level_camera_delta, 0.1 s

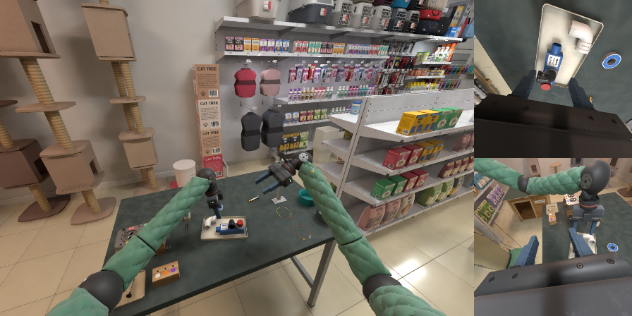R 103 451 640, -85 41 -31, -37 -7 93, 60. L -92 651 707, 23 97 1, -8 0 100, 64. Camera 800, 0 45 90, 100 0 0

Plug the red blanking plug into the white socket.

done
